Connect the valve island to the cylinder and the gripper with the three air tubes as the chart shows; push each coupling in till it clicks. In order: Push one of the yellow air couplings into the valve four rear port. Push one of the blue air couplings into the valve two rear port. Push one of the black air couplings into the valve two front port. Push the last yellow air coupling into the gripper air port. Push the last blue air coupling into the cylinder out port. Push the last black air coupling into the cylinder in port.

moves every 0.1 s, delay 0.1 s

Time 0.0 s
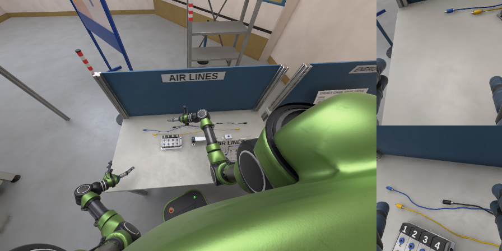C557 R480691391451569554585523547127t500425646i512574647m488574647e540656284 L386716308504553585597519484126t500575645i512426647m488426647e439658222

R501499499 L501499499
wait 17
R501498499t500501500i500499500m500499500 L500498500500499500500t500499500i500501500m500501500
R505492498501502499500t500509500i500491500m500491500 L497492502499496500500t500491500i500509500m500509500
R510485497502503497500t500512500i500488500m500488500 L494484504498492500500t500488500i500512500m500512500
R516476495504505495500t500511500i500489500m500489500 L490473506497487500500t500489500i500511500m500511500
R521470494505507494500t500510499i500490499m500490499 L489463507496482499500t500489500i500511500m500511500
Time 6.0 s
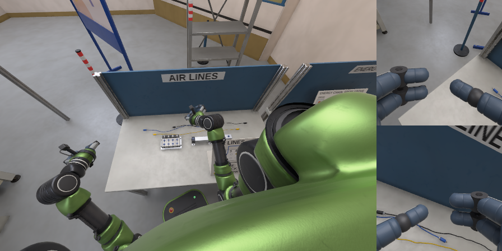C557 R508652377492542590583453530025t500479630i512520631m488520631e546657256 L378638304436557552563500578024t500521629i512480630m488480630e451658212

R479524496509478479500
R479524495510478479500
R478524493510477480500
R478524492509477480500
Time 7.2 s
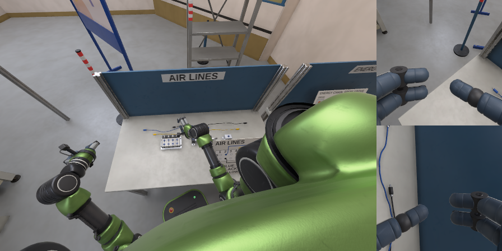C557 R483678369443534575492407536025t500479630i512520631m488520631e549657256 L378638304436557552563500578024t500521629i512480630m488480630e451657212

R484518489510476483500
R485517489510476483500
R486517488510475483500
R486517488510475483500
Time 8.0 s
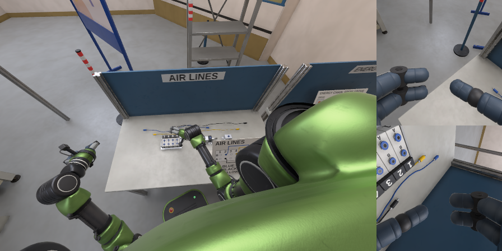C557 R472692360423548541444418491025t500479630i512520631m488520631e547658261 L378638304436557552563500578024t500521629i512480630m488480630e451657212

R490516488509474484500
R491516487509475484500
R491515488509475484500
R492514488509475483500
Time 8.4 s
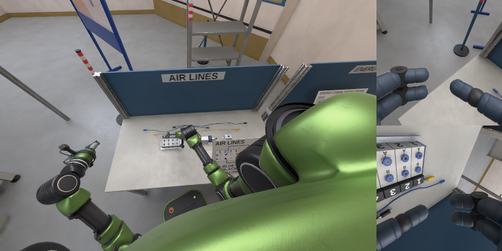C557 R468698355424560522436433462025t500479630i512520631m488520631e546658264 L378638304436557552563500578024t500521629i512480630m488480630e451657212

R494514488509474483500
R495513489509474483500
R496513490509474484500
R496512491509475484500
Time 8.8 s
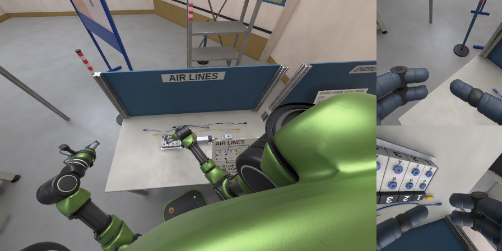C557 R465704351433574507440452436025t500479630i512520631m488520631e544658267 L378638304436557552563500578024t500521629i512480630m488480630e451657212

R497511492508475483500
R497509493509475483500
R498508495509475483500
R499508495509475483500
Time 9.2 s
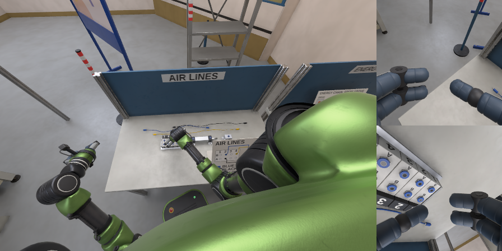C557 R464709348450586497456471415025t500479630i512520631m488520631e541658270 L378638304436557552563500578024t500521629i512480630m488480630e451657212

R499505497509475483500
R499504498509475483500
R499503499509475483500
R499502500508477483500
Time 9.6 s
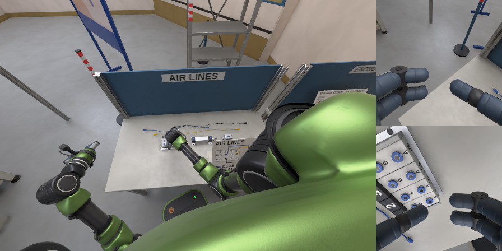C557 R464711347471596494481489402025t500479630i512520631m488520631e538658272 L378638304436557552563500578024t500521629i512480630m488480630e451657212

R499501501507481485500
R499499501506485489500
R500499501504491494500
R501499500502496497500
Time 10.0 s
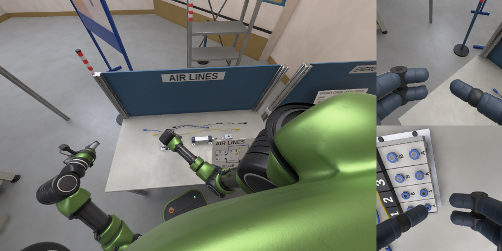C557 R464712347491600498505499400025t500479630i512520631m488520631e536657274 L378638304436557552563500578024t500521629i512480630m488480630e451657212

hold
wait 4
R501499499
hold
hold
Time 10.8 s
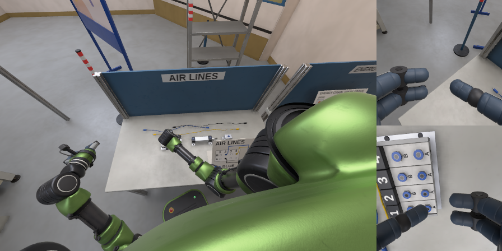C557 R464712348493600500509500400025t500479630i512520631m488520631e535657274 L378638304436557552563500578024t500521629i512480630m488480630e451657212

hold
B506503499
B517508499
B529513498
B539518497
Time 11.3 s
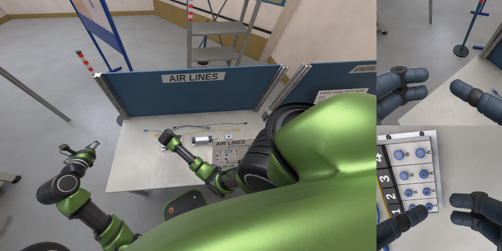C556 R463712349493600500509501400025t500479630i512520631m488520631e533657276 L377637305436557552563500578024t500521629i512480630m488480630e449658214

B547522496
B551524495
B552523495
B549522496
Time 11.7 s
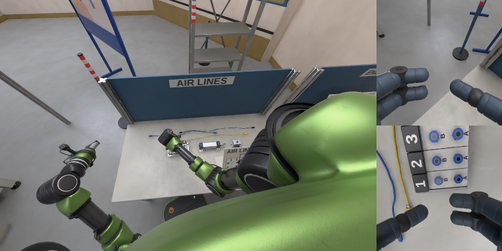C557 R464712348493600500509500400025t500479630i512520631m488520631e535657274 L378638304436557552563500578024t500521629i512480630m488480630e451657212

B544520497
B536516497
B525512498
B513507499
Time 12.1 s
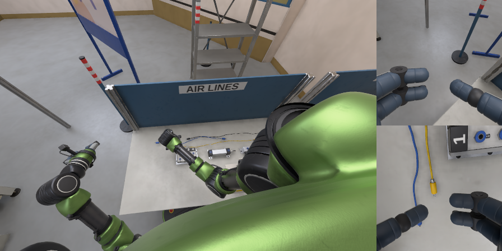C557 R465712347494600500509500400025t500479630i512520631m488520631e537657273 L378639304437558552563500578024t500521629i512480630m488480630e453657211

hold
hold
hold
hold
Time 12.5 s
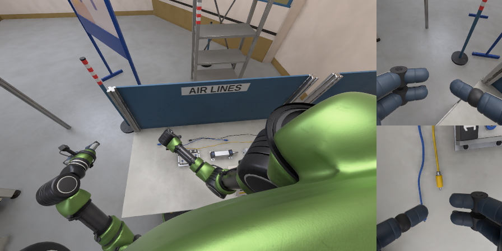C557 R465712347493600500509500400025t500479630i512520631m488520631e537657274 L379638303436557552563499578024t500521629i512480630m488480630e452657211

hold
hold
hold
hold
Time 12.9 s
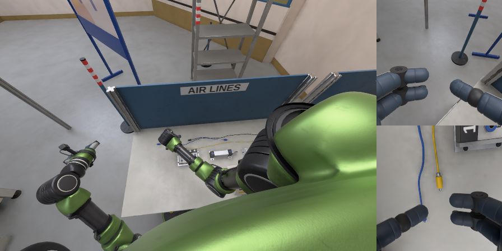C557 R464712348493600500509500400025t500479630i512520631m488520631e535657274 L378638304436557552563500578024t500521629i512480630m488480630e451657212

R502498497
hold
hold
hold
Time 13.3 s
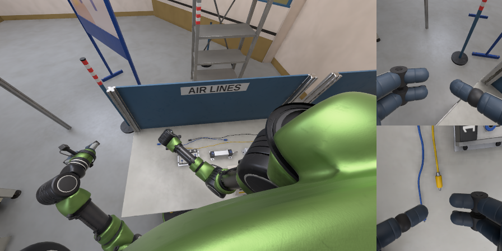C557 R464712348493600500509500400025t500479630i512520631m488520631e535657274 L378638304436557552563500578024t500521629i512480630m488480630e451657212

R500510500
R501522500
R502533499500499500500
R502539499
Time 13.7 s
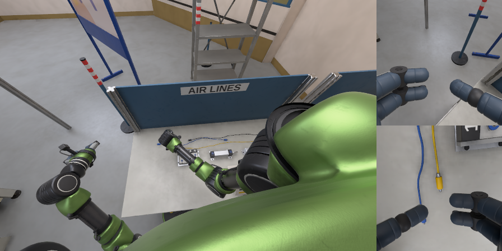C557 R464715348493600500509500400025t500479630i512520631m488520631e535657274 L378638304436557552563500578024t500521629i512480630m488480630e451657212

R502542500
R502542500
R501535500
R501528499
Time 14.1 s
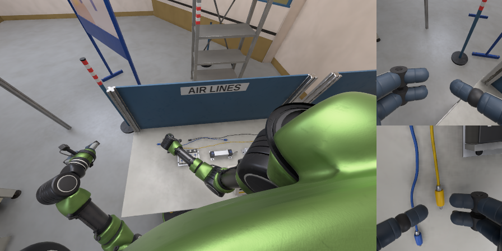C557 R465730348494600499510500400025t500479630i512520631m488520631e534657276 L378638304436557552563500578024t500521629i512480630m488480630e451657212

R501521499
R501517498500499501500
R501510499
Rt500499501
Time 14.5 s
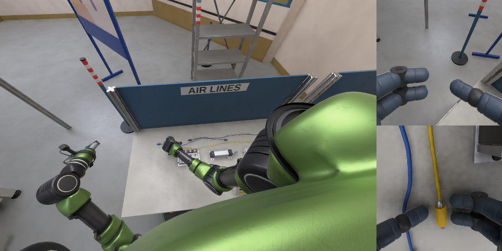C557 R465738348493600500510500401023t500480628i512520630m488520631e532657277 L378638304436557552563500578024t500521629i512480630m488480630e451657212

hold
Rt500498502
Rt500498503i500501502
Rt500501503i500497502m500496500
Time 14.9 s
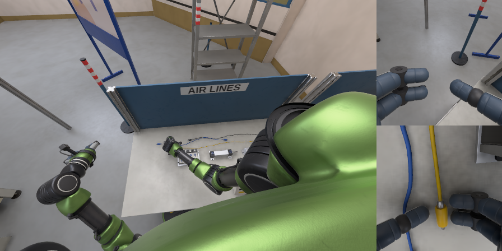C557 R464739349493600500510501401023t500480628i512520629m488520631e532657278 L378638305436557552563500578024t500521629i512480630m488480630e451658213

Rt500502502m500495500
Rt500503502i500496501m500495500
Rt500503501i500496501m500495500
Rt500503502i500496501m500495500
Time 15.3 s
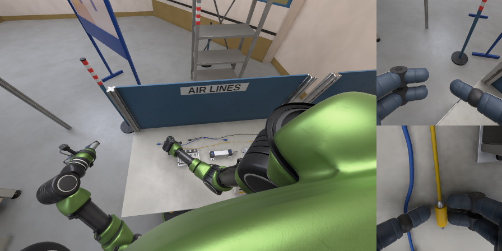C557 R464738349493600500510501401017t500482628i512517630m488516631e532657278 L378638305436557552563500578024t500521629i512480630m488480630e451658213

Rt500503502i500496501m500495500
Rt500503502i500496501m500495500
Rt500497502i500496501m500500499
Rt500499501i500500501m500498499
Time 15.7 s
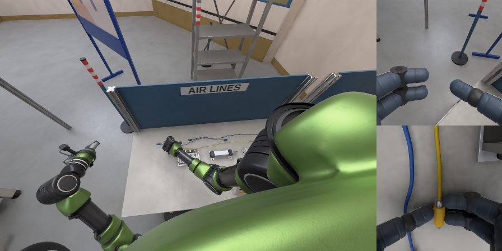C557 R464738349493600500511501401009t500486628i512512630m488512631e532657278 L378638305436557552563500578024t500521629i512480630m488480630e451658212

Rt500503499i500499499m500496497
Rt500507497i500497498m500493496
Rt500508496i500496498
R503504497t500506498
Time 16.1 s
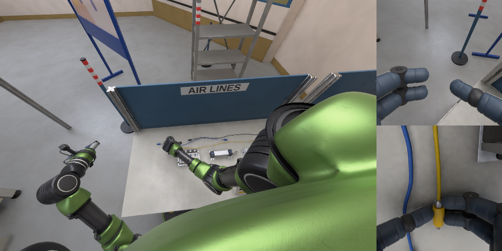C557 R464739349493600500511501401008t500486627i512511629m488511630e532657278 L378638305436557552563500578024t500521629i512480630m488480630e451658213

R503495497
R503484498500500499500
R502471497503497497500
R503463494507493494500
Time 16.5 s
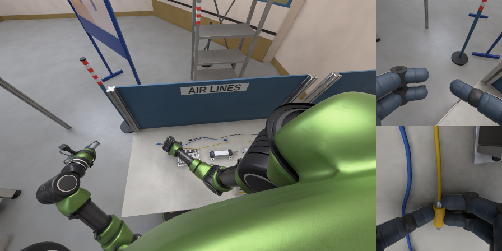C557 R465737348493600499510500401008t500487627i512511629m488511630e533657276 L378638304436557552563500578024t500521629i512480630m488480630e451657212

R504464491511488490500
R506469489514485487500
R508473490516484485500
R512477490517485484500
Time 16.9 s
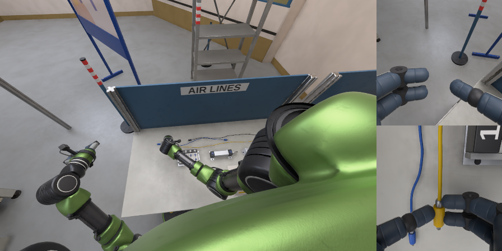C557 R466725346503599511523510403008t500487627i512511629m488511630e537658272 L378638304436557552563500578024t500521629i512480630m488480630e451657212

R517480492517486483500
R523483493516487482500
R528486494516488481500
R531488494516490480500
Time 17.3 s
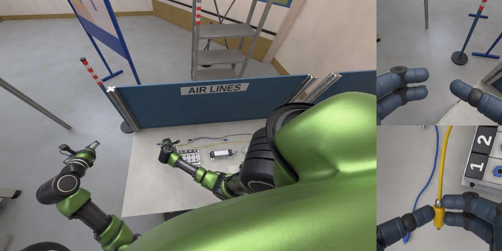C557 R472717344519592533544522413008t500487627i512511629m488511630e543658267 L378638304436557552563500578024t500521629i512480630m488480630e451657212

R534490494516491478500
R535491495515491478500
R536492494514491477500
R535493493514492477500
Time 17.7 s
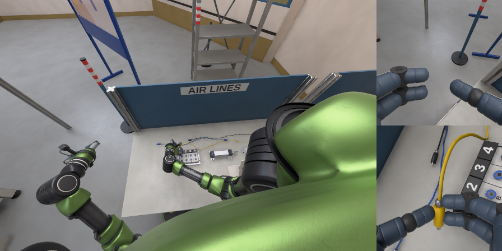C557 R484713342536577553560525424008t500487627i512511629m488511630e551658264 L378638304436557552563500578024t500521629i512480630m488480630e451657212

R534494492514492477500
R533495491514492477500
R533496490513492476500
R531496489513492476500
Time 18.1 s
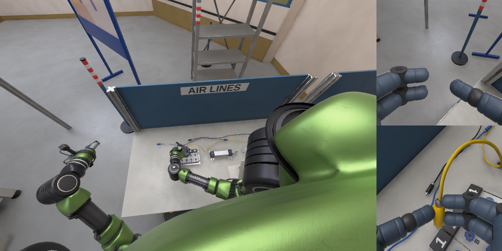C557 R496710340548554569574518435008t500487627i512511629m488511630e559656261 L378638304436557552563500578024t500521629i512480630m488480630e451658212

R530497488513492476500
R529497487513492477500
R526502488513491478500
R523508489512492480500
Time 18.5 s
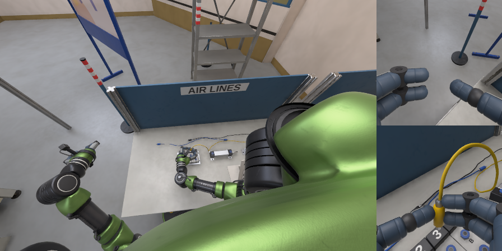C557 R507708337552526581583504445008t500487627i512511629m488511630e566655261 L378638304436557552563500578024t500521629i512480630m488480630e451658212

R515516492508494486500
R508521495504497492500
R503517498
hold
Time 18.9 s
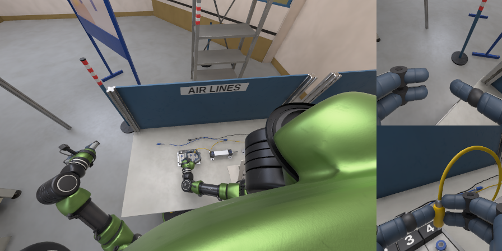C557 R513712334549507587587494452008t500487627i512511629m488511630e567655262 L378638304436557552563500578024t500521629i512480630m488480630e450658212

hold
hold
hold
R501503499500500498500
R501507500499500496500
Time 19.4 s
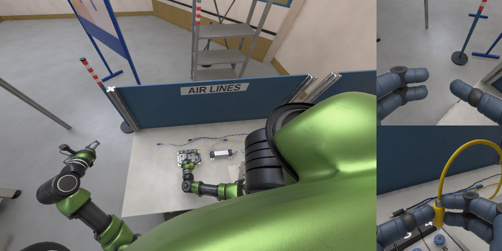C557 R513714334549506587587493452008t500487627i512511629m488511630e566655262 L378638304436557552563500578024t500521629i512480630m488480630e451658212

R500510500499500496500
R500510500499500497500
R500507500
hold
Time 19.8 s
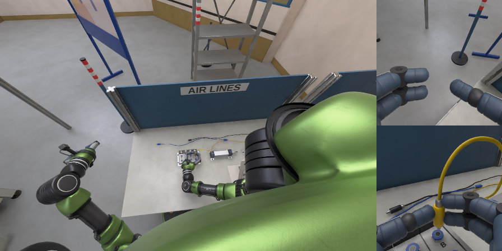C557 R513718334549505587587489452008t500487627i512511629m488511630e564656263 L378638304436557552563500578024t500521629i512480630m488480630e451658212

hold
hold
R500500499t500508496i500494497m500492496
R500502499t500512492i500491495m500488494
R500503499t500513492i500490495
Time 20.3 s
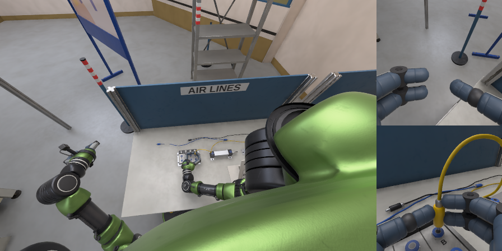C557 R513718334549505587587488452007t500487627i512511629m488511630e563656263 L378638304436557552563500578024t500521629i512480630m488480630e451657212

R500504499
R500505499
R500506499i500490495m500487493
R500507499
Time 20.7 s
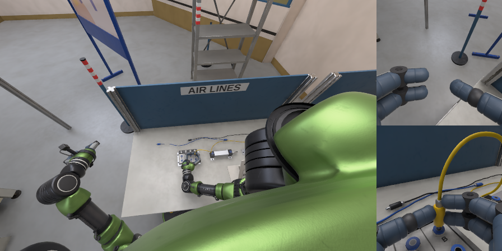C557 R513720334549505587587488452006t500488627i512511629m488511631e562656263 L378638304436557552563500578024t500521629i512480630m488480630e451658212

R501508499
R501509499
R501509499
R502509500
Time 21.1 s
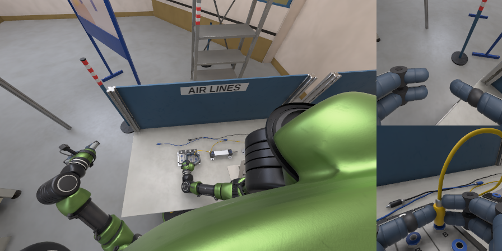C557 R513721334549504587587488452006t500488627i512511629m488511631e561656264 L378638305436557552563500578024t500521629i512480630m488480630e451658213

hold
hold
hold
R503505502
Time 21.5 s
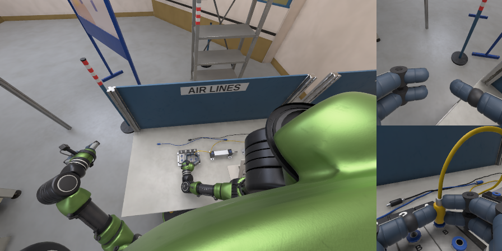C557 R512722335549505587587488452006t500489626i512511629m488511631e560656265 L378638305436557552563499578024t500521629i512480630m488480630e451658213

R504504502
R505505503
R505506503
R505507503
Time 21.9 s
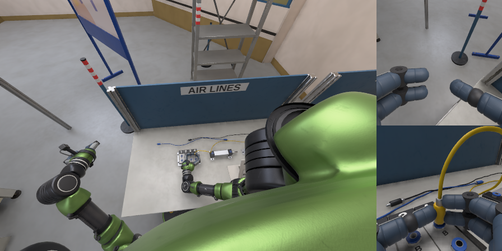C557 R513721335549505587587488452006t500489626i512511629m488511631e561656264 L378638305436557552563499578024t500521629i512480630m488480630e451658213

R504508502
R503505502
hold
R504504502
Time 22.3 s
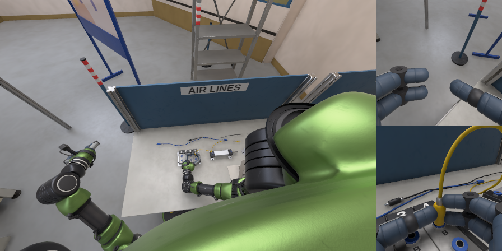C557 R513722335549505587587488452005t500489625i512511630m488511631e560656264 L378638305436557552563500578024t500521629i512480630m488480630e451658213

hold
hold
R503502501
R502499501
hold
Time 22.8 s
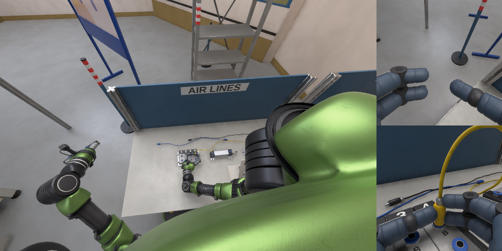C557 R513722335549505587587488452005t500489625i512511630m488511631e561656264 L378638305436557552563499578024t500521629i512480630m488480630e451658213

R502499501
R502501501
R502503501
R502504501
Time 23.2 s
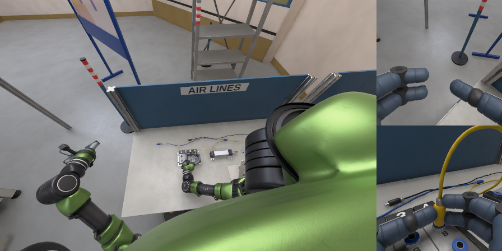C557 R513722335549505587587488452005t500489625i512511630m488511631e561656263 L378638304436557552563500578024t500521629i512480630m488480630e451658213

hold
hold
hold
R502502501
R501500499t500506498i500493496m500492495
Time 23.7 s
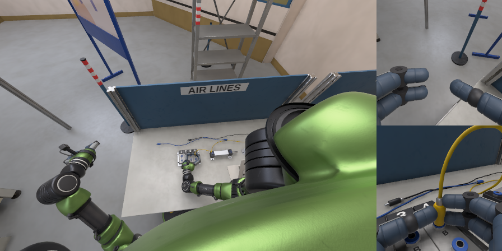C557 R513722335549505587587488452005t500489625i512511630m488511631e560656264 L378638305436557552563499578024t500521629i512480630m488480630e451658213

R497497492t500497502i500502499m500501498
R492491484t500490504i500508500m500508499
R490477481t500490503i500509501m500510500
R488466483500501502500
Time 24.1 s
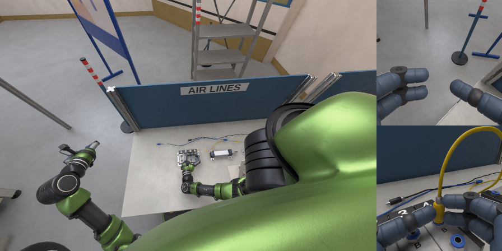C557 R512721332549505587587488452009t500487627i512513629m488512630e561656264 L378638304436557552563500578024t500521629i512480630m488480630e451658212

R481467492496506508500m500504501
R472476500491511515500t500499500i500501500m500501500
R464489509488514521500
R460498514487515523500
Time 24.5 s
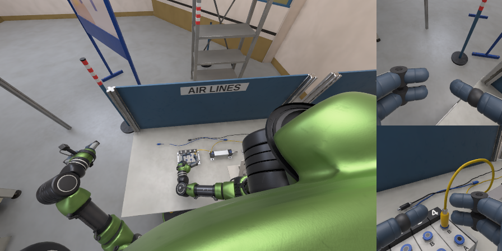C557 R505711329553514584585493447025t500479629i512520631m488520631e563656266 L378638305436557552563500578024t500521629i512480630m488480630e450658213

R457503517488516525500
R457504518488516525500
R458503520488515526500
R459503521488515526500
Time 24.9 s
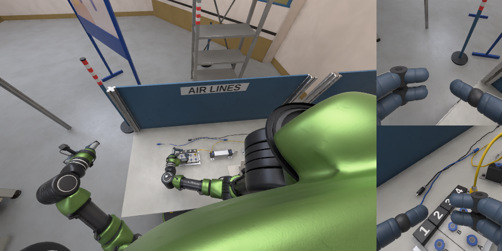C557 R491712334560543568573507432025t500479629i512520631m488520631e549658266 L378638304436557552563500578024t500521629i512480630m488480630e451658212

R460502522488515526500
R460503523488515526500
R461503524489515526500
R462505524488515526500
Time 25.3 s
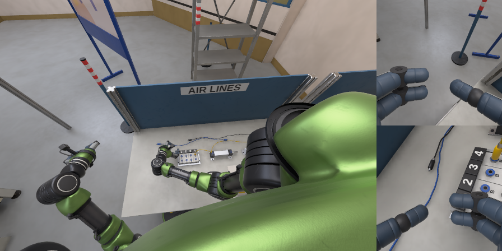C557 R476714341552570548554516418025t500479629i512520631m488520631e535657271 L378638304436557552563500578024t500521629i512480630m488480630e451658212

R463506523488515526500
R464507522487515526500
R464507520487515526500
R464507518487514526500
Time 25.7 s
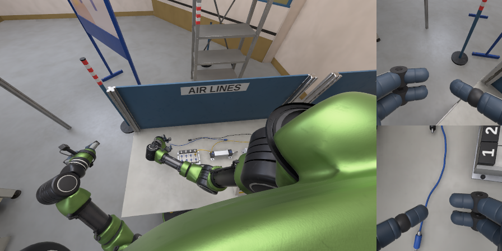C557 R462717349534590527532516407025t500479629i512520631m488520631e524655278 L378638304436557552563500578024t500521629i512480630m488480630e451657212

R464506517487514525500
R466506515487513524500
R472504512489512521500
R479502509492509516500
